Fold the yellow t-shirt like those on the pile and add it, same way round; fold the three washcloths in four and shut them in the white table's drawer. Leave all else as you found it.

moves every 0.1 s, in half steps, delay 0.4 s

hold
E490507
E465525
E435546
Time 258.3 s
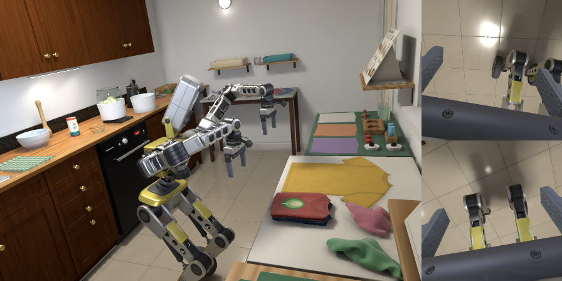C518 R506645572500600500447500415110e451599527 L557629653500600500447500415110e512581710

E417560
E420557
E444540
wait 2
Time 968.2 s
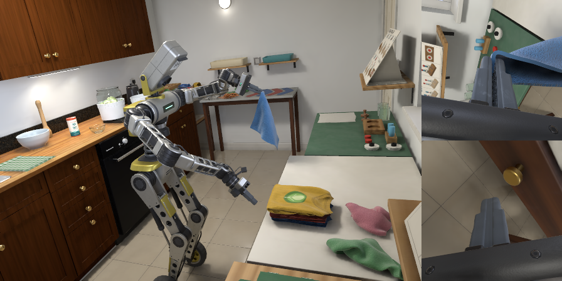C518 R523690575564572475547437438000e438610555 L553579667584547473455588515002e500578749

R476478517505504496500
R475476518511504494500 L500500500500498500500
R474472522518502491500 L499500498500496500500
R475468524524502489513 L499500496501494502500
R477462530527502486500 L499500496499492503500
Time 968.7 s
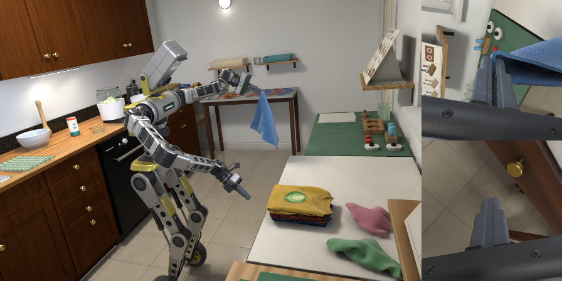C518 R516684580566571474542437434000e434609552 L553579667584547473455588515002e500578749

R478456534529500485500 L498498494498492501500
R477454536531500486500 L498498494500492500500
R480448539531500485500 L498498494501492502500
R482446543531502485500e472496487 L497498491501492502500
R482444545531502485500 L495498491501492502500
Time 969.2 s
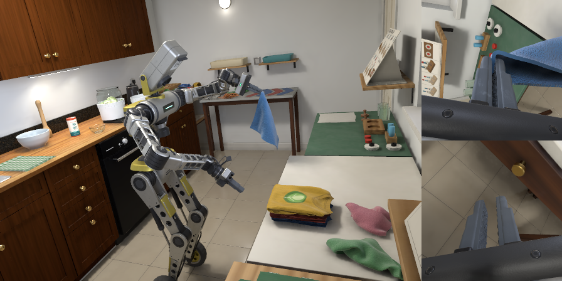C518 R509676587572568485535446423013e426608547 L553579666585548477454588513002e501578747

R485442546531500485500 L494500489498492501500
R486444548531500486512 L496500489498492501500
R490446548533500486500 L497500491501492502500
R494448547532502484500 L497498491501492502500
R495450544531502485500 L497498491501492502500
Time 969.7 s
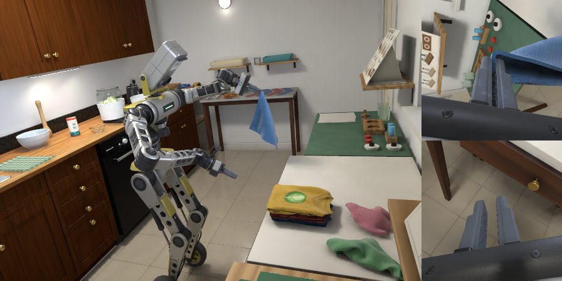C518 R504662598581559502527466410013e416607543 L552578664586549483452587510002e503577741

R497454544529500485500e498514507 L497498491500492500500
R499458543521502488500 L497498491498492501500
R501462542513502489510 L497500491499492503500
R504466541507504489500 L497500492501492502500
R504468539502504493500 L495500493501492502500
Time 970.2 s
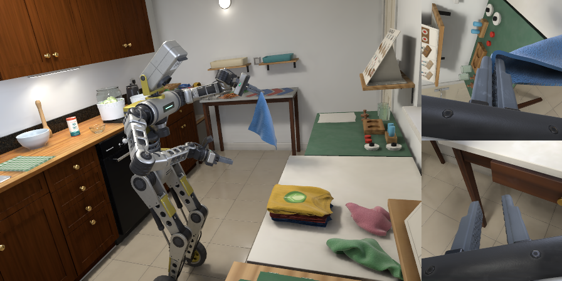C518 R501647611588544517523491403025e412611543 L551578662586550489451587506002e506576735

R504468539502504493500 L497498492498492501500
R506470538501504491500 L497498492498494501500
R506474538500504494500 L497498492501494502500
R505476537500504494500e539514531 L498500494501494502500
R507476536502504493500 L498500494500494500500
